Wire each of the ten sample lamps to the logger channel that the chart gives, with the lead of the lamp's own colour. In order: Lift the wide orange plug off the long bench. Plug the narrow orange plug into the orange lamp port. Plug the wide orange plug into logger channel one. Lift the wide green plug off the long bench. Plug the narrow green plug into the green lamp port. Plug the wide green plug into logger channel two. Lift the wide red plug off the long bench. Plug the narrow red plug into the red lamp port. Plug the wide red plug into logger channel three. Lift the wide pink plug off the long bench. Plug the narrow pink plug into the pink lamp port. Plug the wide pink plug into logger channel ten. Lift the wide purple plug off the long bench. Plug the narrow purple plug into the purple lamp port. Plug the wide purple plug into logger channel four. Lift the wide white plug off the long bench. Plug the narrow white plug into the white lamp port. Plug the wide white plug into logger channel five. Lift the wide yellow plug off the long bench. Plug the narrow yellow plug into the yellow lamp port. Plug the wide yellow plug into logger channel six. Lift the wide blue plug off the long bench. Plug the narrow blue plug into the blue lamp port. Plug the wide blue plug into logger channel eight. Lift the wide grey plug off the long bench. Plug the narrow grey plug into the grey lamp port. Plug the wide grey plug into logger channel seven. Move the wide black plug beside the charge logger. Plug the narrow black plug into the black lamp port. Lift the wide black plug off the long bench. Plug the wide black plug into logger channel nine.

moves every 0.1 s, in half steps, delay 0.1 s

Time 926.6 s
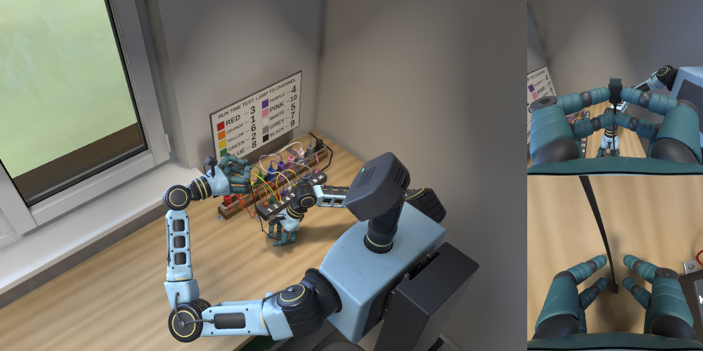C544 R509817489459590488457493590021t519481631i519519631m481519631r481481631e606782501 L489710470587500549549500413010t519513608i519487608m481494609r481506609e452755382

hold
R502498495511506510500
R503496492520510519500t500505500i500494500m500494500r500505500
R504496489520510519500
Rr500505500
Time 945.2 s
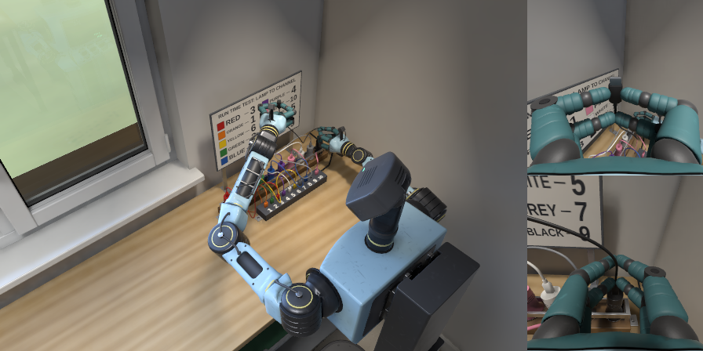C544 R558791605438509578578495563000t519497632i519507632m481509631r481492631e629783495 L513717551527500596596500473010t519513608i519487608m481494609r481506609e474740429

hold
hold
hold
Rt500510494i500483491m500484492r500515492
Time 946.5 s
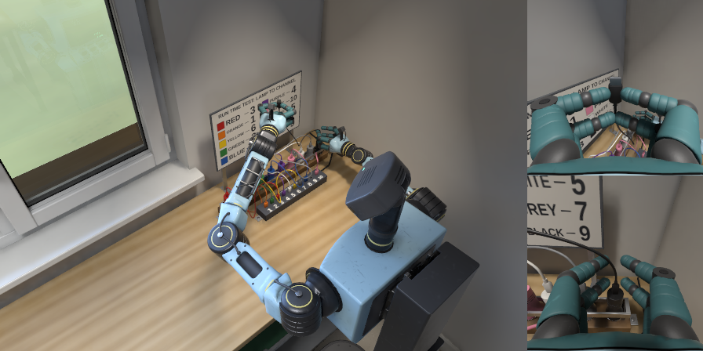C544 R558791605438509578578495563013t519485631i519515631m481516631r481485631e629784494 L512717551527500596596500473010t519513608i519487608m481494609r481506609e474741429

hold
R503496492
R507494486
R517490474
R528484460
R542478445
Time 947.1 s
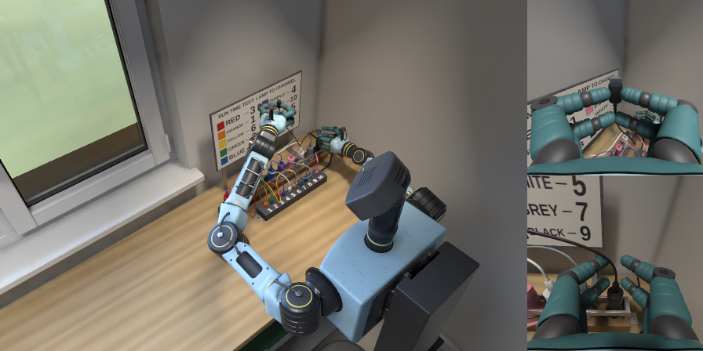C544 R559791604438509578578495563013t519485631i519515631m481515631r481485631e630785493 L512717551527500596596500473010t519513608i519487608m481494609r481506609e474741429

R553472430499498498500t500494500i500506500m500506500r500494500
R561462414496488497500t500491500i500509500m500508500r500492500
R563454399493476494500
R561442385487460491500t500496500i500505500e629430459
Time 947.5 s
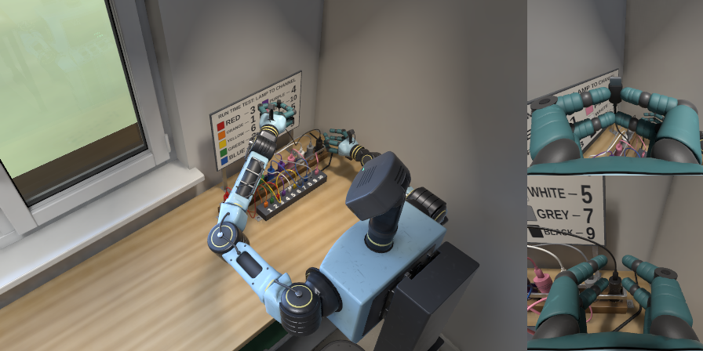C544 R566788594437510577577495564022t519481631i519519631m481519631r481481631e637787484 L512717551527500596596500473010t519513608i519487608m481494609r481506609e474740429

R554434375481448489500
R541430372476440491500
R523430376469438499500
R494440394451442512500
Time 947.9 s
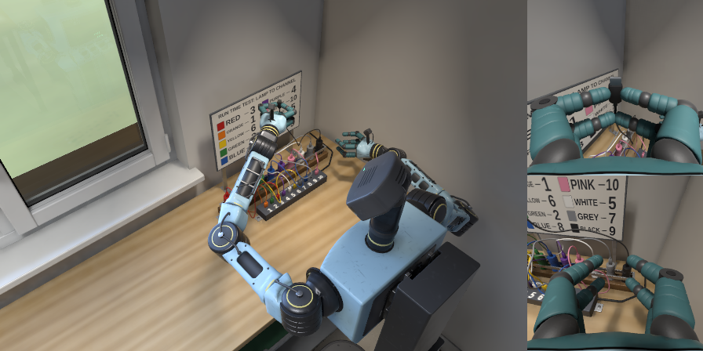C544 R576779576423520560561498579031t519477631i519524631m481523631r481477631e656778477 L513717551527500596596500473010t519513608i519487608m481494609r481506609e474740429

R465452412434448525500
R441464431417454530500
R424472438407458533500e481472567 L500500496499500503500
R417476442403458528500 L502508490496502511500
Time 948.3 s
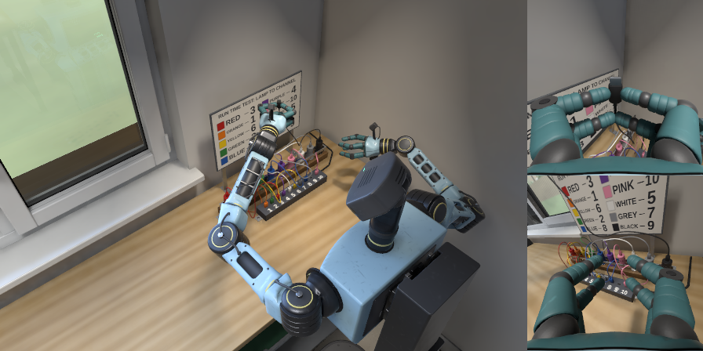C544 R572772561407525528535529589031t519477631i519524631m481523631r481477631e658774479 L512717551527500596596500473010t519513608i519487608m481494609r481506609e474740429

R415480438401456525500 L505518482493504523500
R415480438402454518500 L510540469487512544500
R418482435403452510500 L514560456486522564500
R420482434405448501500 L516576444486536578500
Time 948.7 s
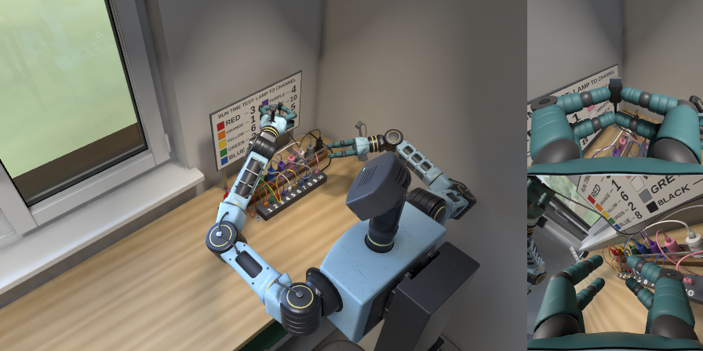C544 R558769551402517495509575566031t519477631i519524631m481523631r481477631e653770490 L513720550529505596595509471010t519513608i519487608m481494609r481506609e472738427

R422482433406446493500 L517586437490548582500
R425480431410444487500 L518588430502560579500
R427480430415444480500 L519588427515570573500
R430482436431450480500 L520588424530578563500
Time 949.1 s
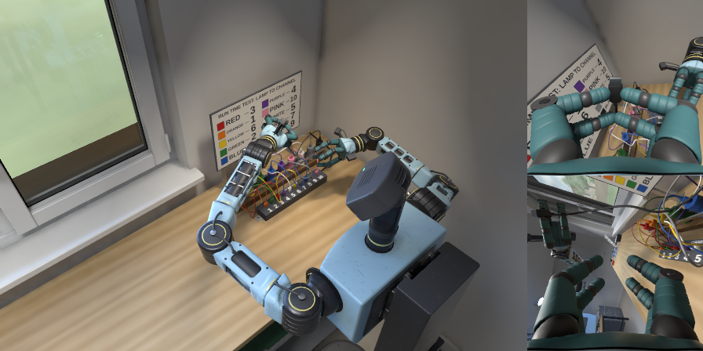C544 R546766541408505461497598520031t519477631i519524631m481523631r481477631e641770500 L516733541541525588576544452010t519513608i519487608m481494609r481506609e466732422

R431484444447460481500 L515586424544580555500
R432488455467474487500 L512584423559578545500t500498499i500502499m500505496r500495496
R433492461 L508580428570574536500t500497502i500502502m500502500r500498500
R435494466494494496500 L505576431581564526500t500497502i500503503
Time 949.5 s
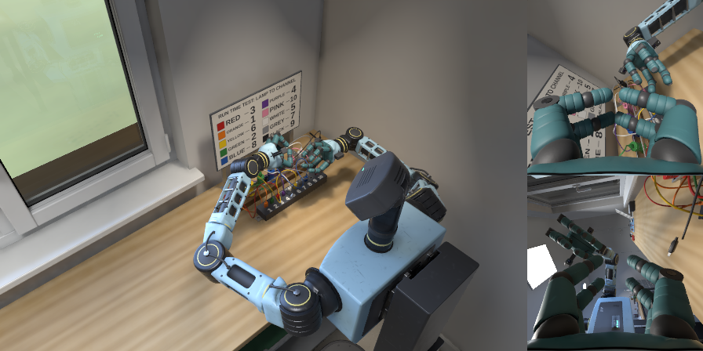C544 R535764531420496440505599487031t519477631i519524631m481523631r481477631e628772505 L518747530565527571534573441006t519511607i519490607m481494609r481506609e465750418

R438496472 L504572438583554516500t500497502
R449496477 L503558450572540508500t500496500i500504501
R463498482 L501542464556526502500t500499499i500501499m500502498r500498498
R480496490 L500524478534514502500t500498498i500503497m500506496r500494496
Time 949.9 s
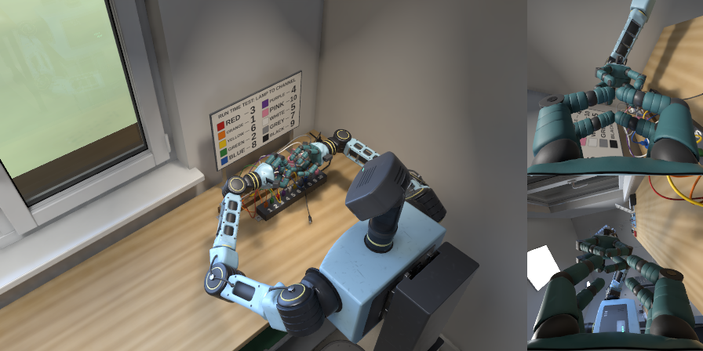C544 R525763527422496438507598484031t519477631i519524631m481523631r481477631e621773506 L519758520583509555509595470000t519508609i519493609m481493610r481506610e471768414

Lt500499499i500502498m500505497r500495497
Lt500498499i500503498m500506496r500494496
Lt500499500i500502499m500504497r500496497
hold
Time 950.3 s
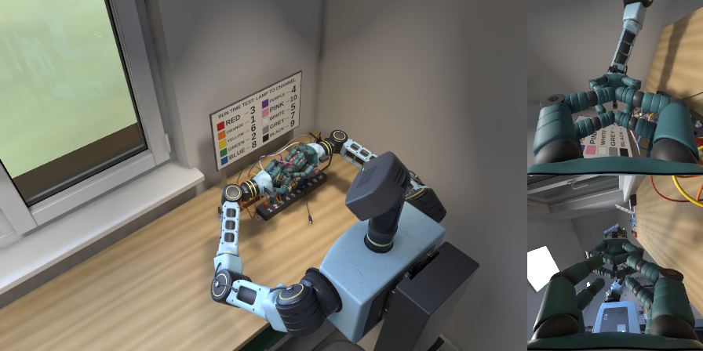C544 R523763526422496438507598484031t519477631i519524631m481523631r481477631e620773506 L519761517586502551507598484000t519507608i519494608m481494610r481506610e474773413

Lr500497498
Lm500503497r500497497
hold
Lr500498497
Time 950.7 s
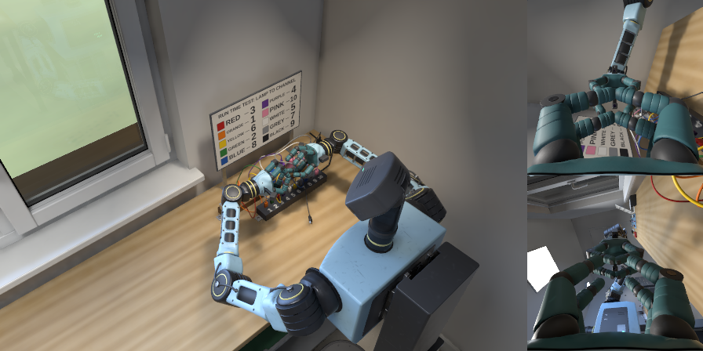C544 R523763526422496438507598484031t519477631i519524631m481523631r481477631e620773506 L519761517586502551507598484000t519507608i519494608m481494610r481506610e474773413

Lm500502498
Lr500498498
hold
hold
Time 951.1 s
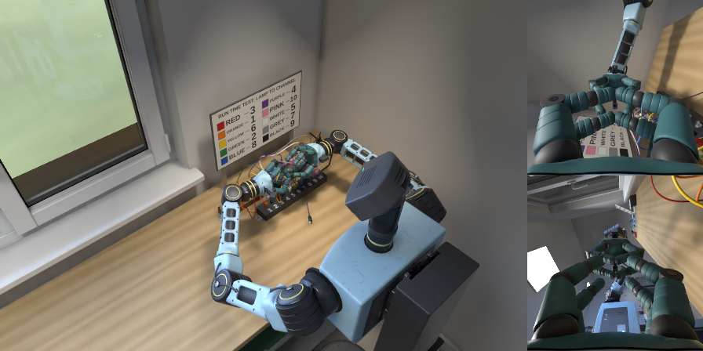C544 R523763526422496438507598484031t519477631i519524631m481523631r481477631e620773506 L519761517586502551507598484000t519507608i519494608m481494609r481506609e474773413

hold
hold
Lr500498498
hold
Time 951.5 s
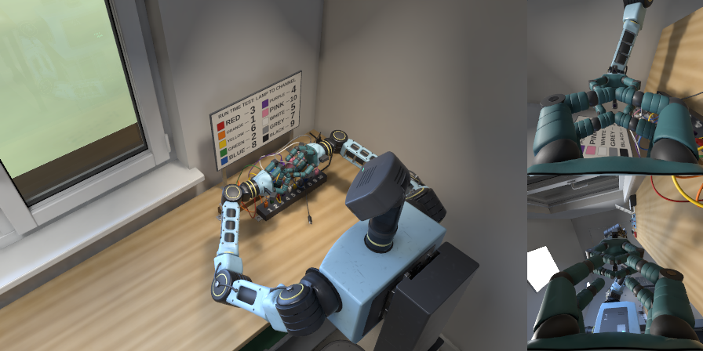C544 R523763526422496438507598484031t519477631i519524631m481523631r481477631e620773506 L519761517586502551507598484000t519507608i519494608m481494609r481506609e474773413

hold
hold
Lm500501498
hold
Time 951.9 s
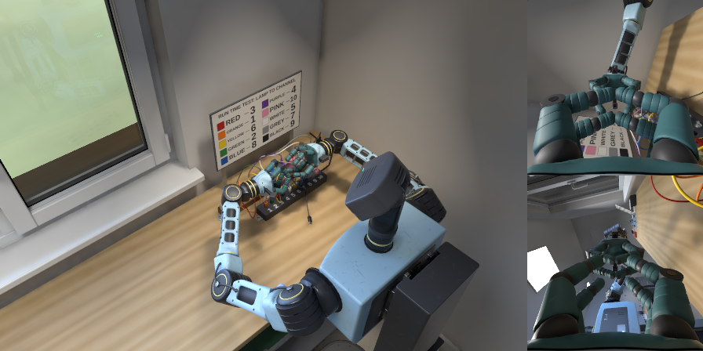C544 R523763526422496438507598484031t519477631i519524631m481523631r481477631e620773506 L519761517586502551507598484000t519507608i519494608m481494609r481506609e474773413

hold
Lr500499499
hold
hold
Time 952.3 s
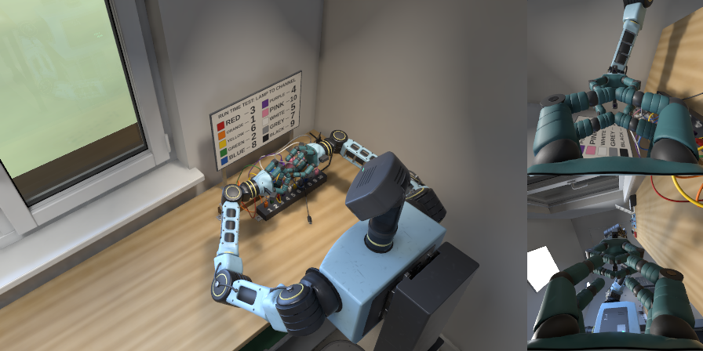C544 R523763526422496438507598484031t519477631i519524631m481523631r481477631e620773506 L519761517586502551507598484000t519507608i519494608m481493608r481506608e474773413

hold
hold
hold
hold
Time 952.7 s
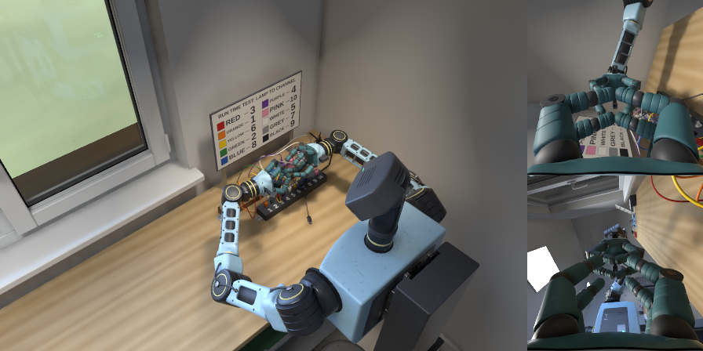C544 R523763526422496438507598484031t519477631i519524631m481523631r481477631e620773506 L519761517586502551507598484000t519507608i519494608m481493608r481507608e474773413

hold
Lm500502499
Lr500498499
hold
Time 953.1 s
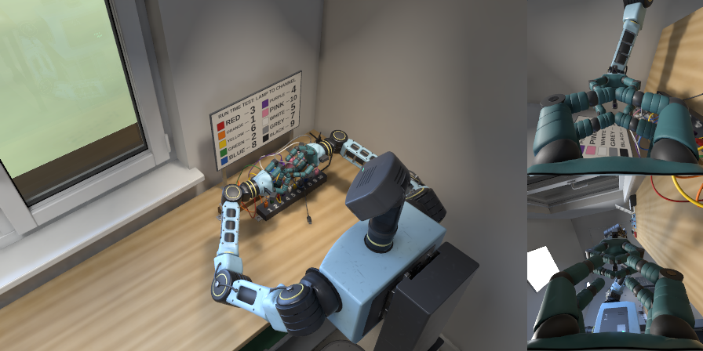C544 R523763526422496438507598484031t519477631i519524631m481523631r481477631e620773506 L519761517586502551507598484000t519507608i519494608m481493608r481507608e474773413

hold
hold
hold
hold
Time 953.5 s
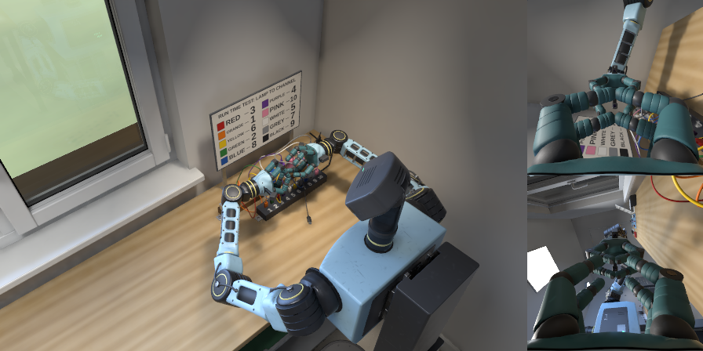C544 R523763526422496438507598484031t519477631i519524631m481523631r481477631e620773506 L519761517586502551507598484000t519507608i519494608m481493608r481506608e474773413

hold
hold
hold
hold
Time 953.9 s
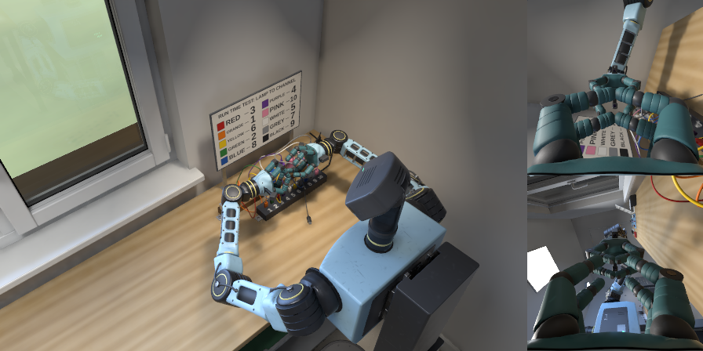C544 R523763526422496438507598484031t519477631i519524631m481523631r481477631e620773506 L519761517586502551507598484000t519507608i519494608m481493608r481506608e474773413

hold
hold
hold
hold
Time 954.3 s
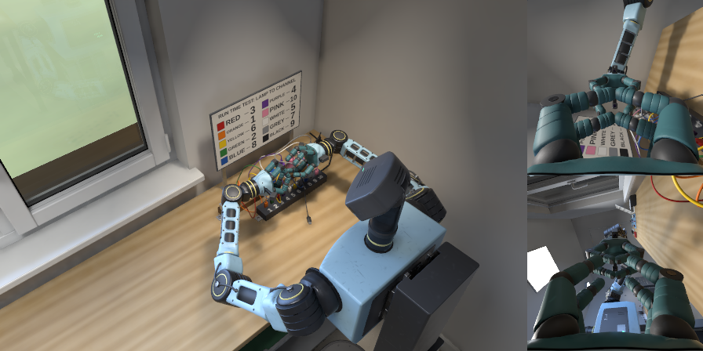C544 R523763526422496438507598484031t519477631i519524631m481523631r481477631e620773506 L519761517586502551507598484000t519507608i519494608m481493608r481506608e474773413

hold
hold
hold
hold
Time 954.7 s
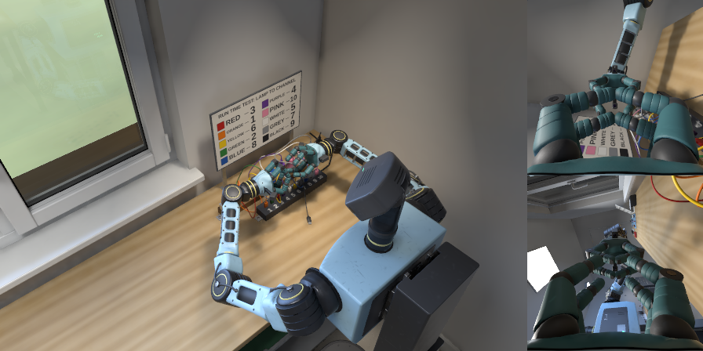C544 R523763526422496438507598484031t519477631i519524631m481523631r481477631e620773506 L519761517586502551507598484000t519507608i519494608m481493608r481506608e474773413

hold
hold
hold
hold
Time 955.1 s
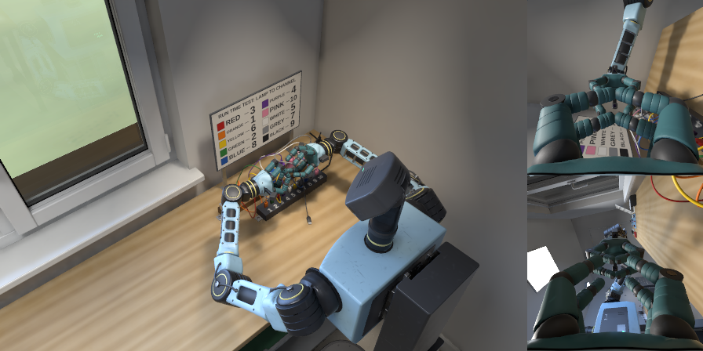C544 R523763526422496438507598484031t519477631i519524631m481523631r481477631e620773506 L519761517586502551507598484000t519507608i519494608m481493608r481506608e474773413

hold
Lr500499499
hold
hold
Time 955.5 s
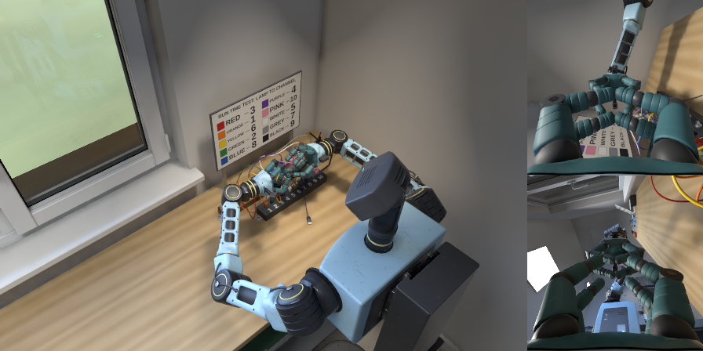C544 R523763526422496438507598484031t519477631i519524631m481523631r481477631e620773506 L519761517586502551507598484000t519507608i519494608m481493608r481506608e474773413

hold
hold
hold
hold
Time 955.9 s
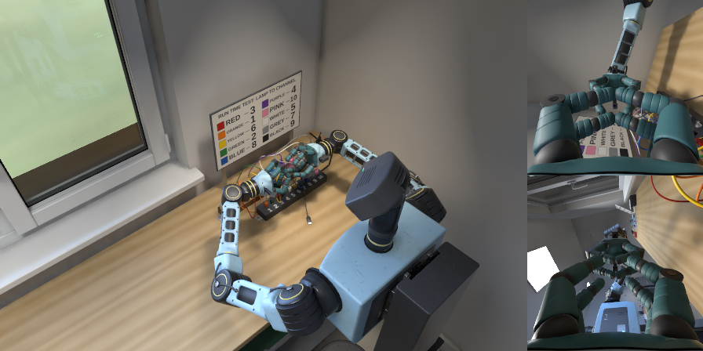C544 R523763526422496438507598484031t519477631i519524631m481523631r481477631e620773506 L519761517586502551507598484000t519507608i519494608m481493608r481507608e474773413

hold
Lr500498499
hold
hold
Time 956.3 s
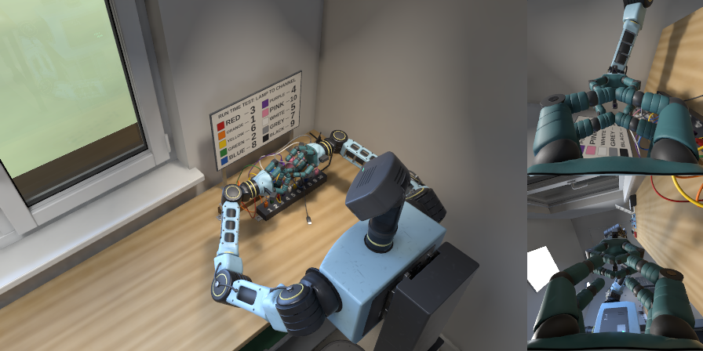C544 R523763526422496438507598484031t519477631i519524631m481523631r481477631e620773506 L519761517586502551507598484000t519507608i519494608m481493608r481507608e474773413

hold
hold
hold
hold
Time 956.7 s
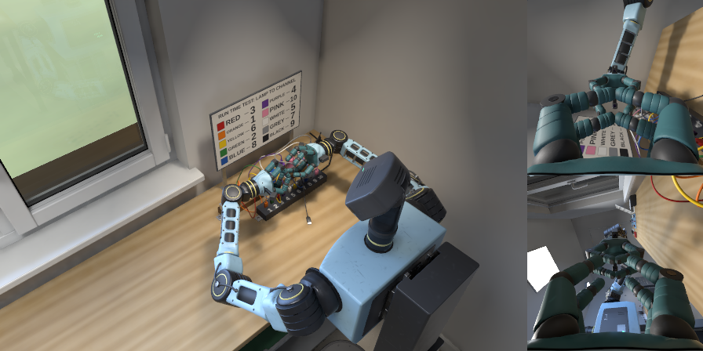C544 R523763526422496438507598484031t519477631i519524631m481523631r481477631e620773506 L519761517586502551507598484000t519507608i519494608m481493608r481507608e474773413

Re489508496
Re476522487
Re462538476
R498498496e448546469
Re440548466
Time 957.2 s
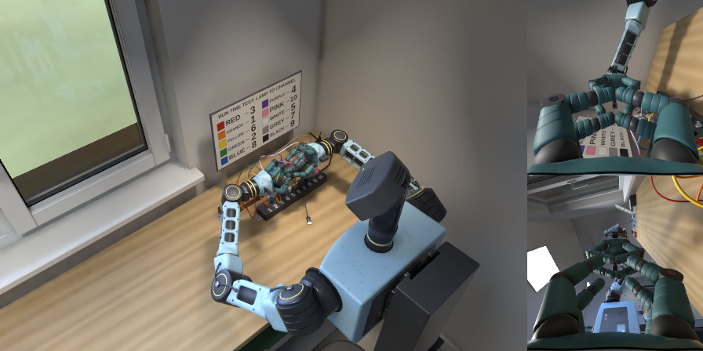C544 R523763526422496438507599484031t519477631i519524631m481523631r481477631e618776505 L519761517586502551507598484000t519507608i519494608m481493608r481507608e474773413

Re443540467
hold
hold
hold
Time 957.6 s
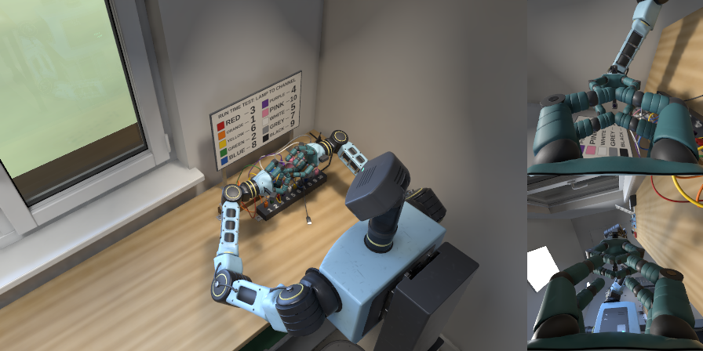C544 R522763526422496438507598484031t519477631i519524631m481523631r481477631e610783500 L519761517586502551507598484000t519507608i519494608m481493608r481507608e474773413

hold
hold
R508500503 L490498483i500501499m500501499r500499499
R518500509 L478498464t500503500i500498500m500497500r500503500
R533500524504500498500 L457498432502502499500t500508501i500492501m500490501r500510501
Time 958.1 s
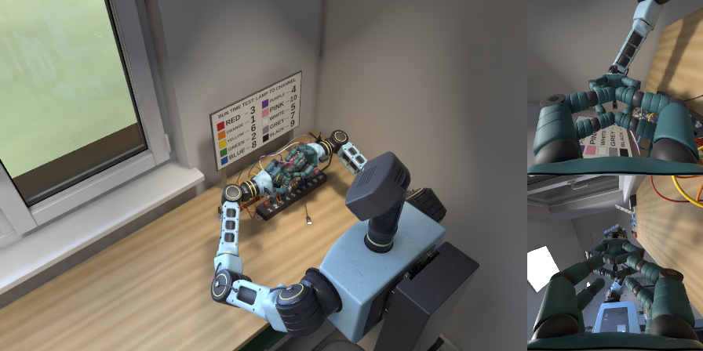C544 R523763526422496438507598484031t519477631i519524631m481523631r481477631e609783499 L519761517586502551507598484000t519507608i519494608m481493608r481507608e474773413

R549500532509502496500 L436500402502504499500t500511501i500489501m500486501r500514501
R558500539525506488500 L420500378502506499500e456512402
R564500541542510482500 L413500367502508499500m500493500r500507500e455506391
R566498537561514474500 L409500359501508497500m500498500r500502500
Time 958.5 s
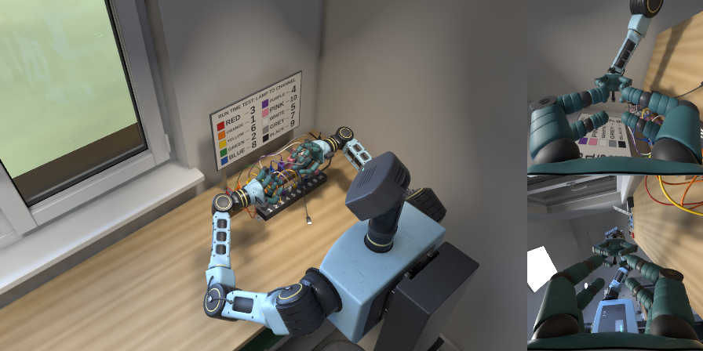C544 R529763531421500439509599488031t519477631i519524631m481523631r481477631e612781501 L511761505586502550507599484016t519516609i519485609m481482609r481518609e469776402

R565498534571516468500 L406500358501508497500
R563500530577518466500 L406500358501510497500m500501500r500499500
R561500526580520464500 L406500358e479482395
R560502525580520464500 L406500358502510499500m500501500e482474400
